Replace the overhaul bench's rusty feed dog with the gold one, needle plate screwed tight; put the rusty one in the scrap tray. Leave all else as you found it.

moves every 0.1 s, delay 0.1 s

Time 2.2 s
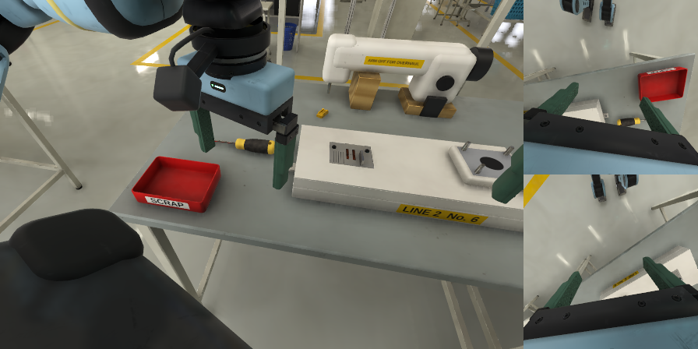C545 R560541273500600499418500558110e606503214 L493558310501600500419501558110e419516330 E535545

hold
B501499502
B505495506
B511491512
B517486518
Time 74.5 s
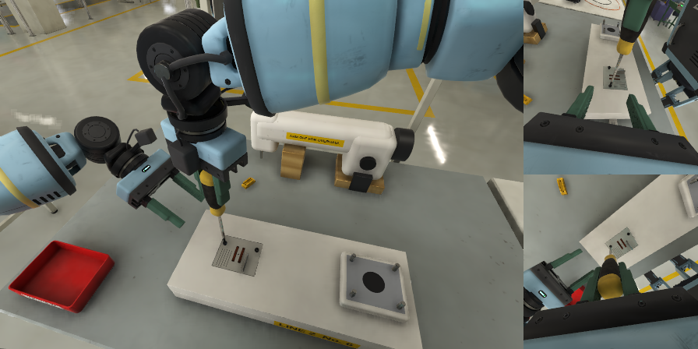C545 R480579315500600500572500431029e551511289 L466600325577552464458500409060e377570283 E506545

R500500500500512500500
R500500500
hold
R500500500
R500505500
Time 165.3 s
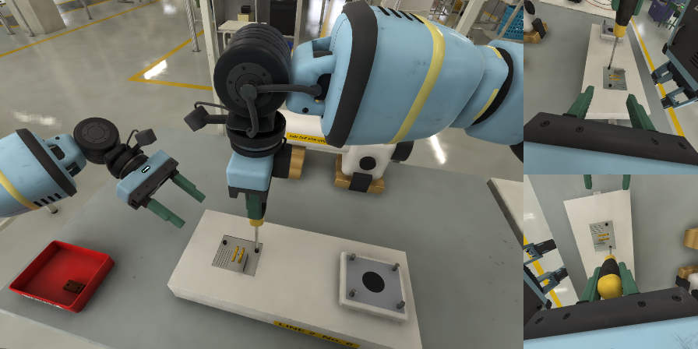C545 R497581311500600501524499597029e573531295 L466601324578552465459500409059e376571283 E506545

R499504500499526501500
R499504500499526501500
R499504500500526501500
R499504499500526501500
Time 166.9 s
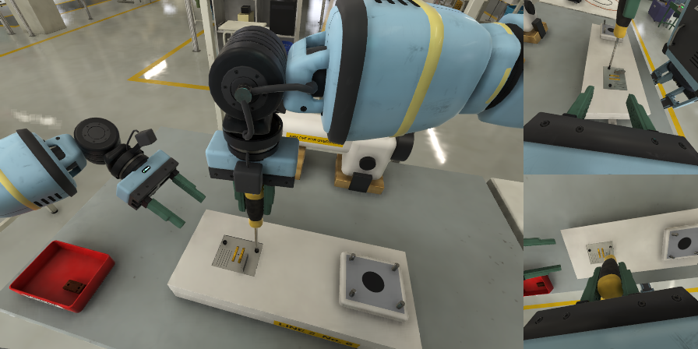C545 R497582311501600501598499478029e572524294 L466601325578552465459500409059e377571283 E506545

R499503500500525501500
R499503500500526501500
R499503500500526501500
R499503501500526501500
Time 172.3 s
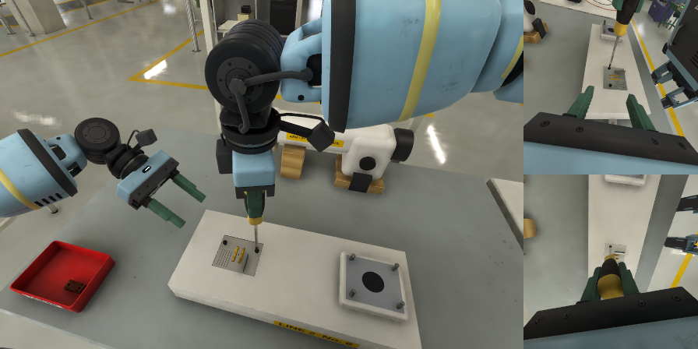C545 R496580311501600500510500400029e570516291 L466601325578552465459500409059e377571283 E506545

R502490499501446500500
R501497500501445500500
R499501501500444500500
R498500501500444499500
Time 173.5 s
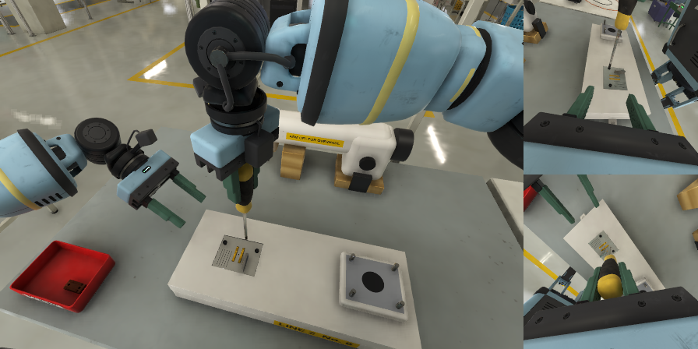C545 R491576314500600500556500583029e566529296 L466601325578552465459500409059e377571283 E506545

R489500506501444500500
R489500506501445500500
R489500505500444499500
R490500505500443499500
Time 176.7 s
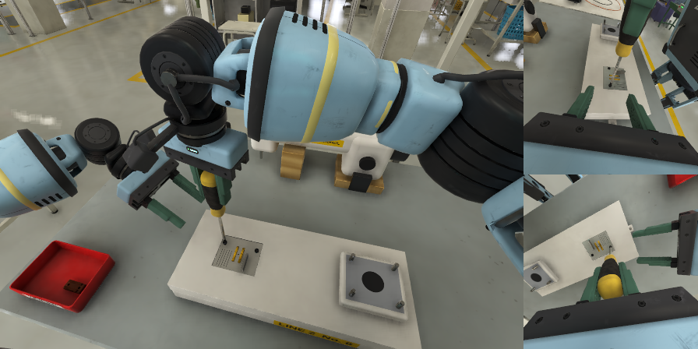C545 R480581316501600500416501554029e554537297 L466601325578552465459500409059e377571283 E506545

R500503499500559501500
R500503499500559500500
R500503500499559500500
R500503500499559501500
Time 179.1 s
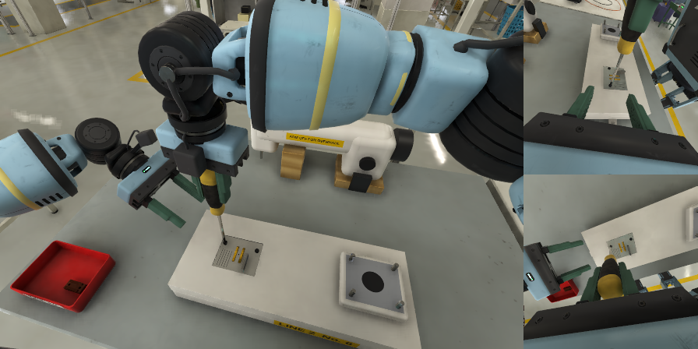C545 R480580316500600500597500474029e554529296 L466601325578552465459500409059e377571283 E506545

R501500500500442500500
R501500500500442500500
R501500500500442500500
R500500501500442500500
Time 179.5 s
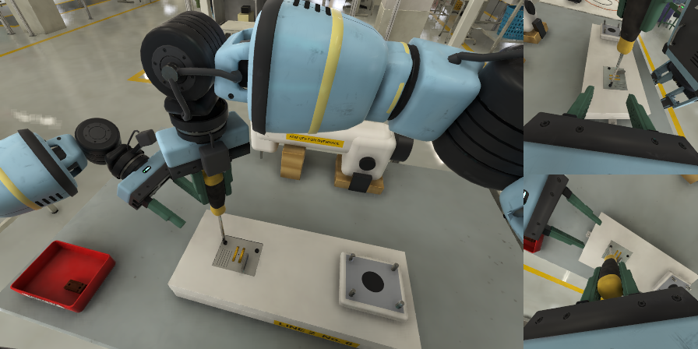C545 R480580316500600499582500558029e555532296 L466601325578552465459500409059e377571283 E506545

R500500501501442500500
R500500501501442500500
R500500501500442500500
R500500501500442500500
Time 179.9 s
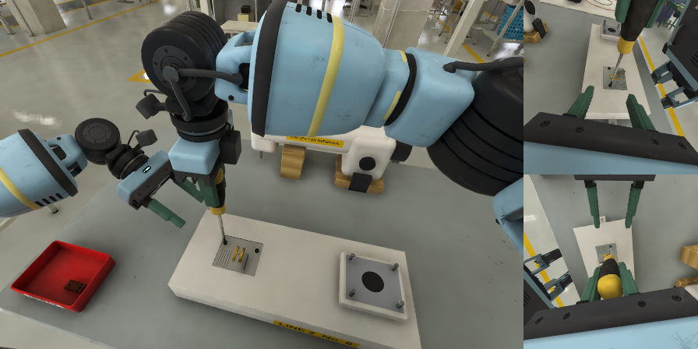C545 R480580316500600500508500600029e555534297 L466601325578552465459500409059e377571283 E506545

R499500500500442500500
R499500500500442500500
R500500501500441500500
R500500501500442500500
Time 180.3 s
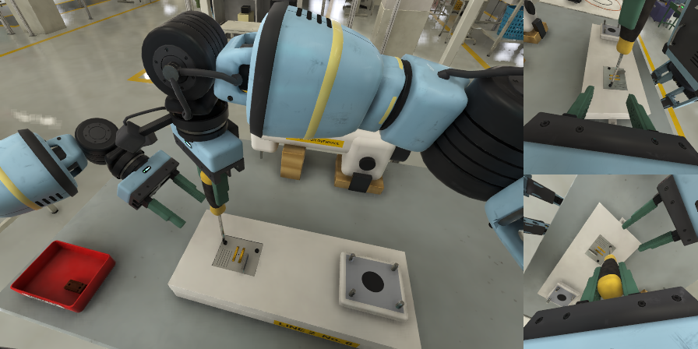C545 R480580316500600500428500570029e554536297 L466601325578552465459500409059e377571283 E506545

R499500500500442500500
R499500499501442500500
R499500499501445500500
R500500500500466499500
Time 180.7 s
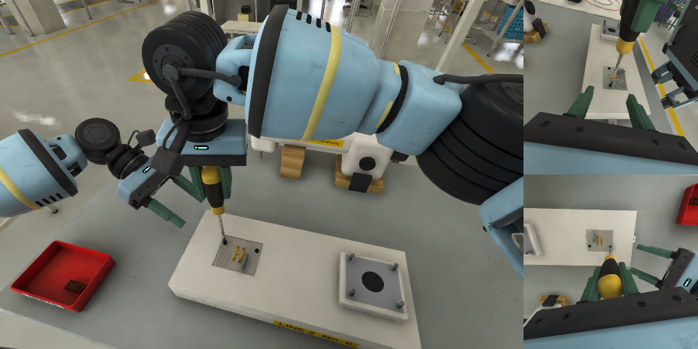C545 R480580316500600500401499489029e554538297 L466601325578552465459500409059e377571283 E506545

R500500500500488499500
R500500500500498500500
hold
R500500500
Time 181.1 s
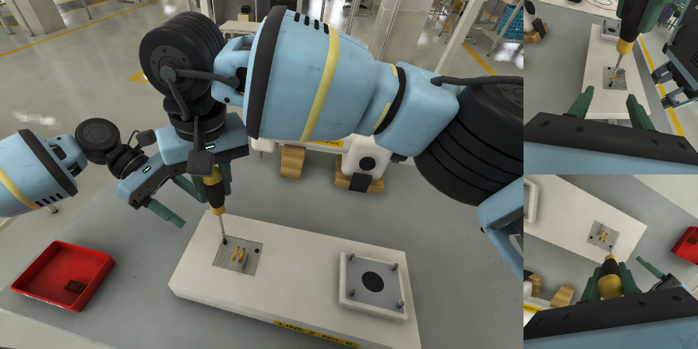C545 R480580316500600500409500459029e554538297 L466601325578552465459500409059e377571283 E506545

R499504501
R499508501500504500500
R500506500500524500500
R500503500500546501500
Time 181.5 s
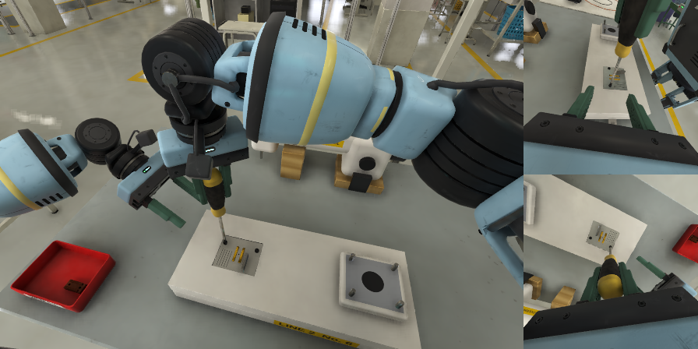C545 R480581317500600499406500466029e553539297 L466601325578552465459500409059e377571283 E506545

R501503501500556501500
R501503501499559501500
R500503500499559501500
R500503499500559500500
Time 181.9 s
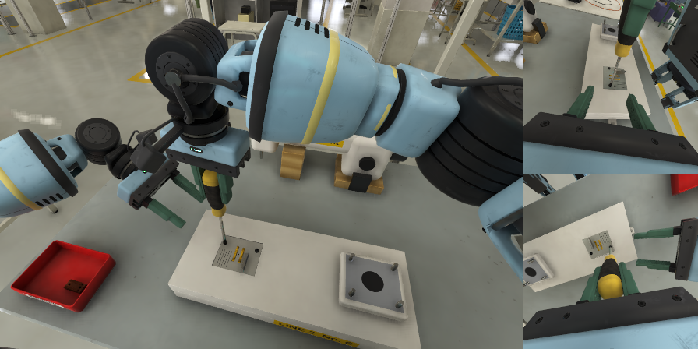C545 R480582317500600499411500546029e554538297 L466601325578552465459500409059e377571283 E506545

R500503499500559501500
R500503499500559501500
R500503499500559501500
R499503499500559501500
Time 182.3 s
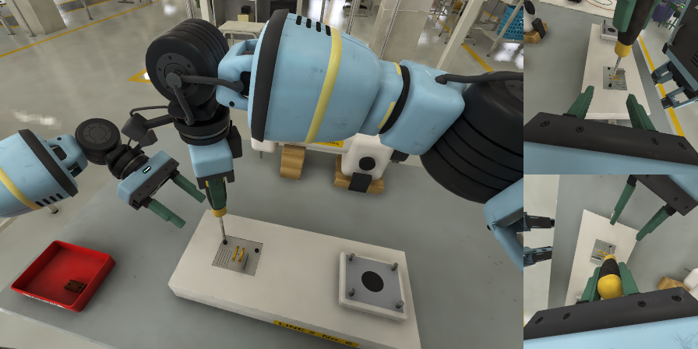C545 R480582316500600500479500598029e555537297 L466601325578552465459500409059e377571283 E506545

R499503499499559501500
R499503499500559501500e504495499
R499503499500558501500
R498503499500558501500
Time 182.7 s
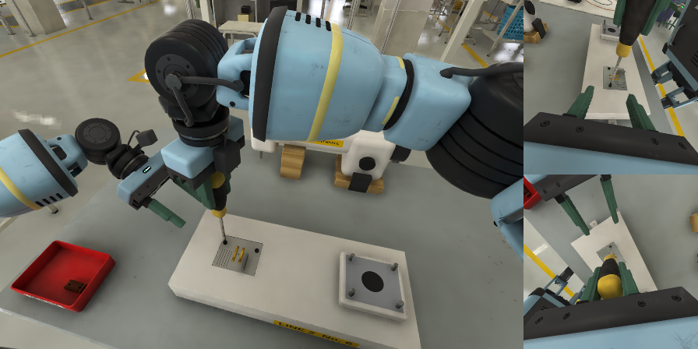C545 R480582316500600500562500578029e555535297 L466601325578552465459500409059e377571283 E506545

R498503500500559501500
R498503500500559501500
R498503500500559501500
R498503500500559501500
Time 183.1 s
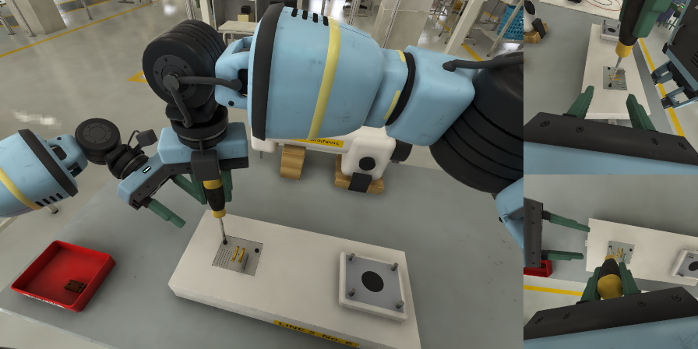C545 R480582316500600500600500502029e555533297 L466601325578552465459500409059e377571283 E506545

R498503501500559501500e499493499
R498503501500559501500
R498503501500558501500
R498502501500554501500
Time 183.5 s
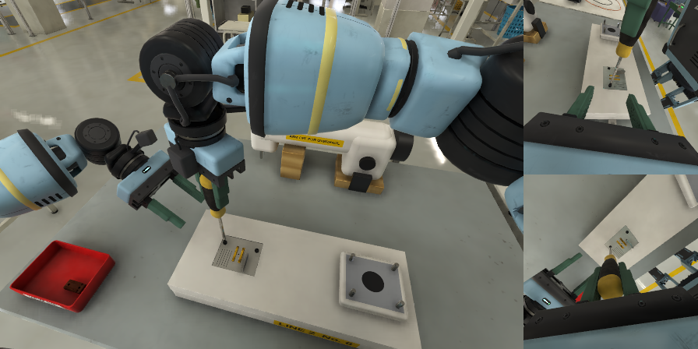C545 R480581316500600500565499424029e554529296 L466601325578552465459500409059e377571283 E506545

R499498501500535501500
R499494501500509501500
R500494500500478501500
R500497499501454500500
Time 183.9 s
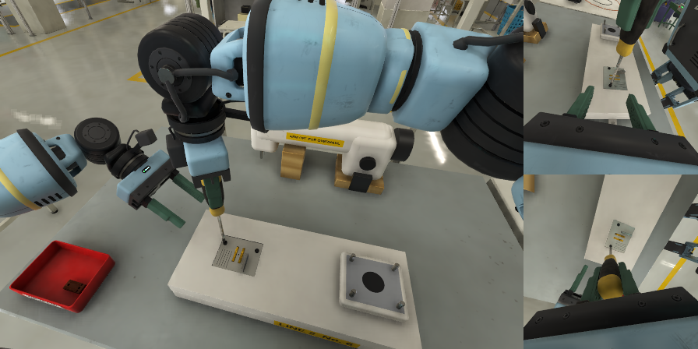C545 R479580316500600500536500407029e554527295 L466601325578552465459500409059e377571283 E506545

R501500499501444500500
R501500500501442500500
R501500500500443500500
R501500500500442499500
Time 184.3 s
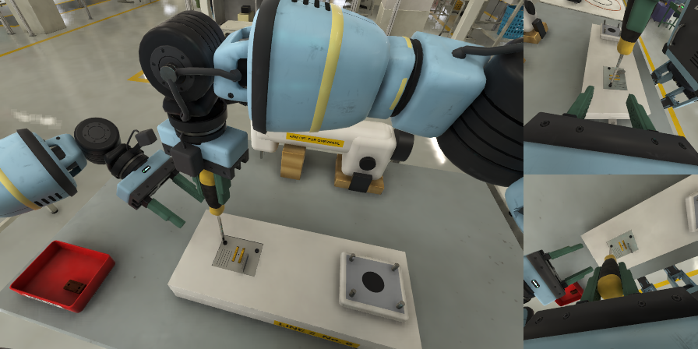C545 R480580315499600500593501464029e555530296 L466601325578552465459500409059e377571283 E506545

R500500500501442500500
R500500500501442500500
R501500501501442500500
R501500501500442500500
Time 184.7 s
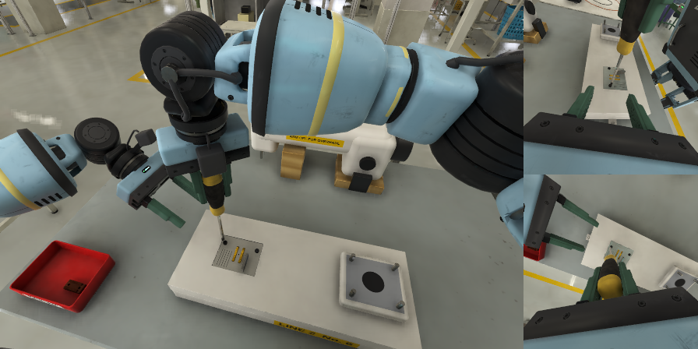C545 R480580316499600500587500549029e555533296 L466601325578552465459500409059e377571283 E506545

R501500500500442499500
R500500500501442499500
R500500501501442500500
R500500501500442500500
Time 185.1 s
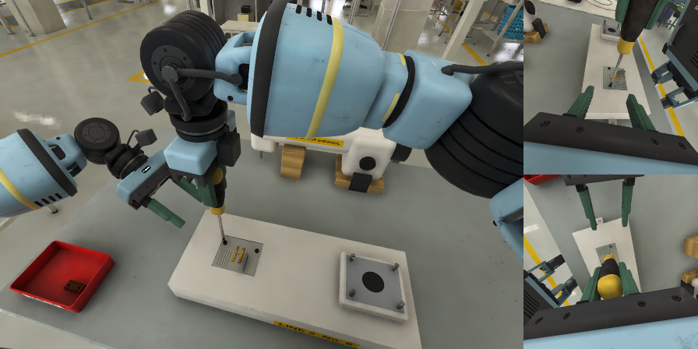C545 R480580316500600500519500598029e555535297 L466601325578552465459500409059e377571283 E506545

R500500501500442500500
R500500501500442500500
R499500501500442500500
R499500500500442500500
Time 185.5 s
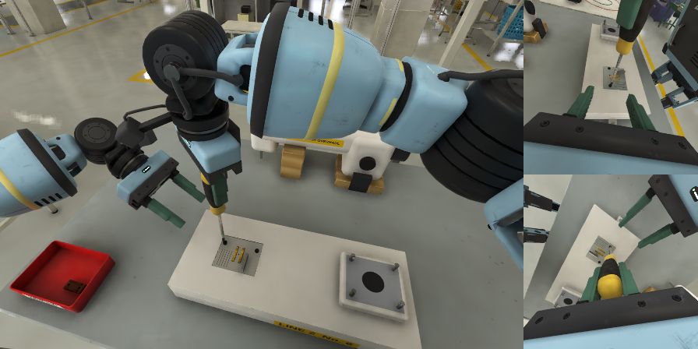C545 R480580316499600500436500577029e554537297 L466601325578552465459500409059e377571283 E506545

R499500500501442500500
R499500500501441500500
R499500500501441499500
R500500500500446499500
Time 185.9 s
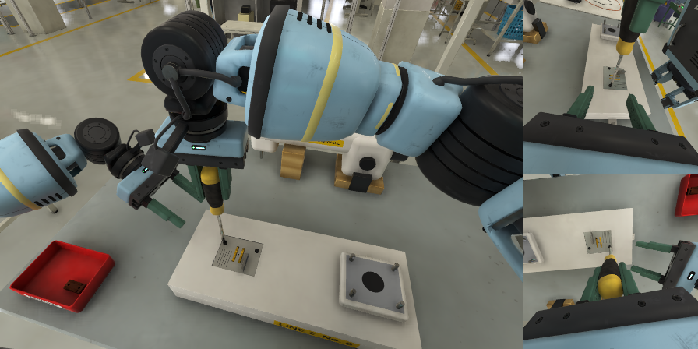C545 R480580316499600500400499500029e554538297 L466601325578552465459500409059e377571283 E506545

R500500500500467500500
R500500500500488500500
hold
hold
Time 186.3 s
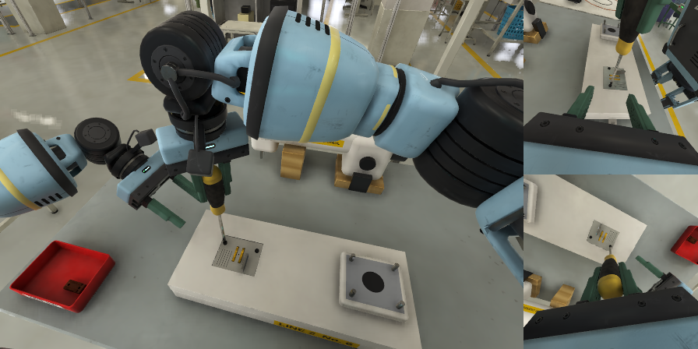C545 R480580316500600500409500459029e553539297 L466601325578552465459500409059e377571283 E506545

R499504500
R499508499500504500500
R500506499500524501500
R501503500500546501500
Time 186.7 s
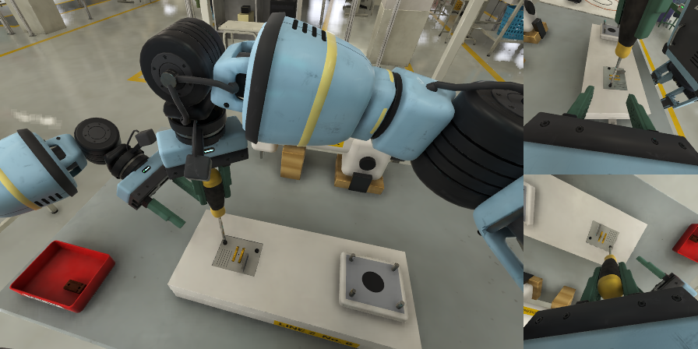C545 R479581316500600500406500466029e553539297 L466601325578552465459500409059e377571283 E506545

R501503500499556501500
R500503500499558501500
R500503500499559501500
R500503499499559501500
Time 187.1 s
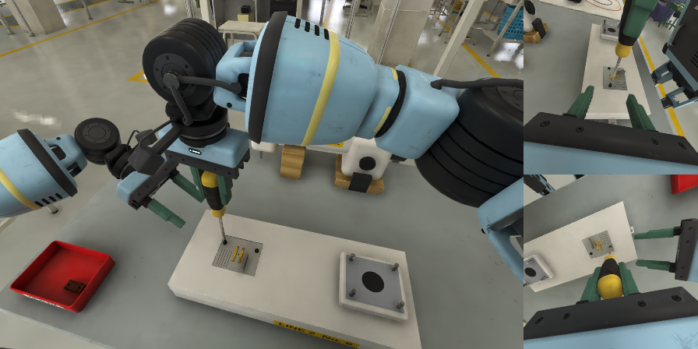C545 R480581316500600500412500547029e554539297 L466601325578552465459500409059e377571283 E506545

R500503499500559501500
R499503499500559501500
R499503499499558501500
R499503499499559502500
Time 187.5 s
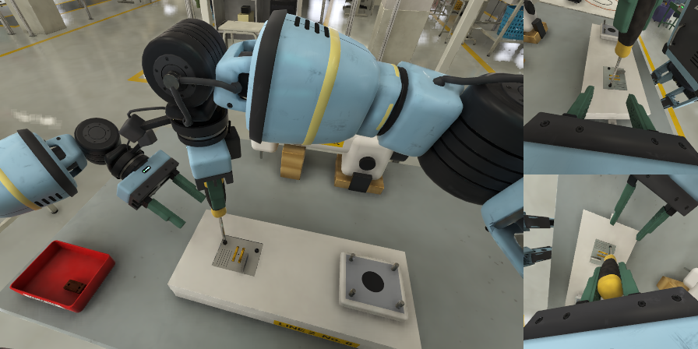C545 R480581316501600500480500598029e554538297 L466601325578552465459500409059e377571283 E506545

R499503499500559502500
R498503499500559502500
R498503499500559501500
R498503499500558501500e501495499
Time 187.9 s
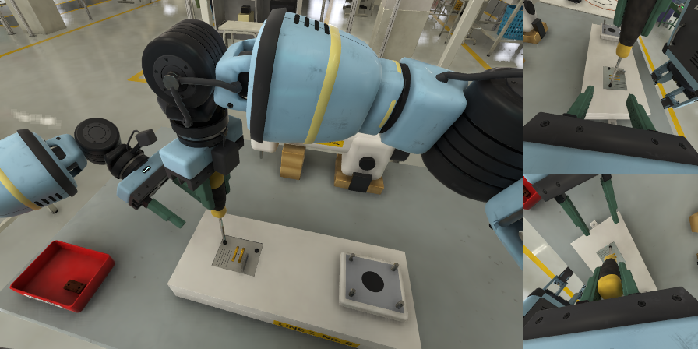C545 R480581316501600500562499578029e554536297 L466601325578552465459500409059e377571283 E506545

R498503500500558502500
R498503500500559502500
R498503500500559502500
R497503501500558501500
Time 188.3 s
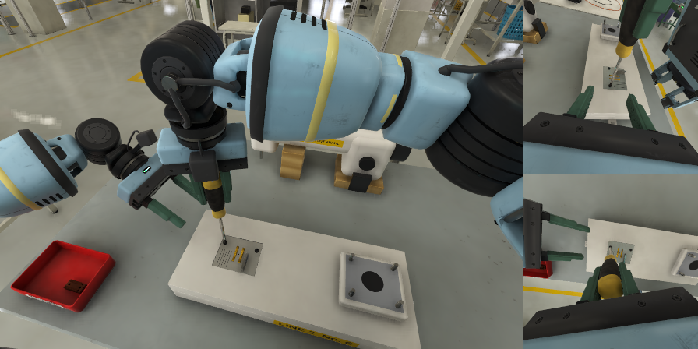C545 R480582316501600500600499502029e554534297 L466601325578552465459500409059e377571283 E506545

R498503501500559501500
R498503501500559502500
R498503501500559502500
R498502501500555501500
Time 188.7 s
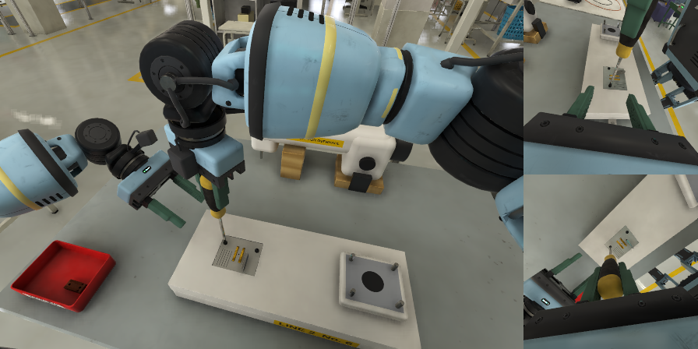C545 R480582316501600500565499424029e554532296 L466601325578552465459500409059e377571283 E506545

R499498501500534501500
R499494501500508501500
R500494500500478501500
R500497499501454500500
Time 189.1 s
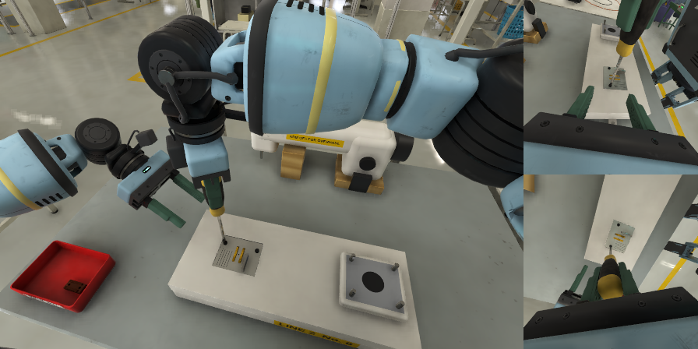C545 R479580316500600500536500407029e554530296 L466601325578552465459500409059e377571283 E506545

R501500499501445500500
R501500500500443500500
R501500500500442500500
R501500500501442500500
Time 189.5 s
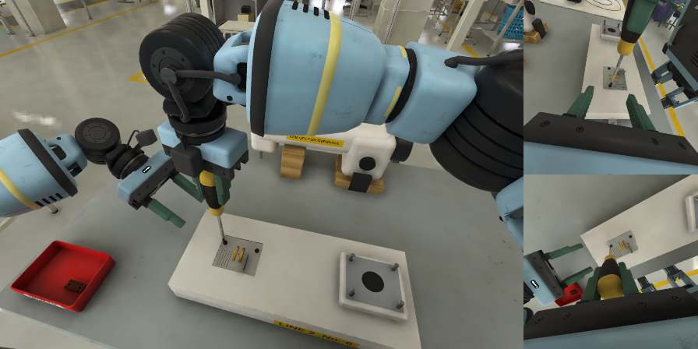C545 R480580316500600500593500464029e554532296 L466601325578552465459500409059e377571283 E506545

R501500500501442500500
R501500500500442499500
R501500500500442499500
R500500501501443500500
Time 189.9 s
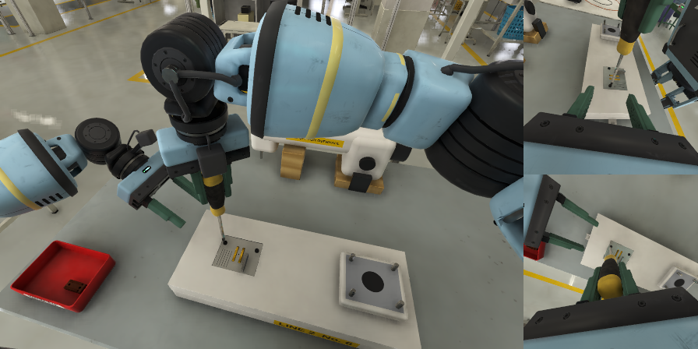C545 R480580316500600500587500549029e555535297 L466601325578552465459500409059e377571283 E506545

R500500501501442500500
R501500500500442500500
R500500500500442500500
R500500501500442500500
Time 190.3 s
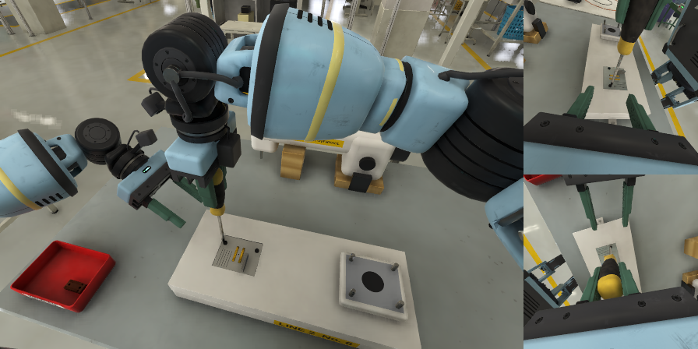C545 R480580316499600500518500598029e555536297 L466601325578552465459500409059e377571283 E506545

R500500501500442500500
R499500501501442500500
R499500501501441500500
R499500500501441499500
